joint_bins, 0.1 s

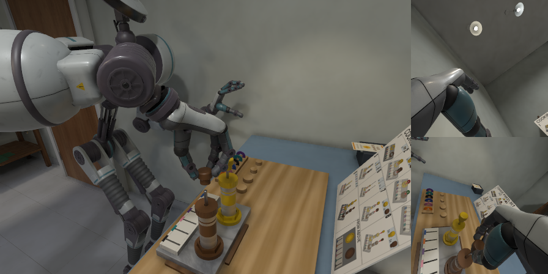R joints 142 76 -110 115 107 -53 -17, 646 -316 275, 0 3 -100, 63 77 3, 23, tips 21 35 153, 34 77 155, 9 79 154. L joints -9 13 17 141 12 21 5, 477 313 249, 100 -1 -2, -2 9 -100, 119, tips 21 14 152, 30 -130 154, 6 -130 154. Torso joints 422. Base. Camera 876 -690 543, -47 79 -40, 87 49 -5

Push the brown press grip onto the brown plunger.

127 128 128 126 131 127 126 16 128 128 128 128 128 128 128 128 128 128 128 128 128 128 128 128 255 128 128 128 128 128 128 128 128 128 128 128 128 128
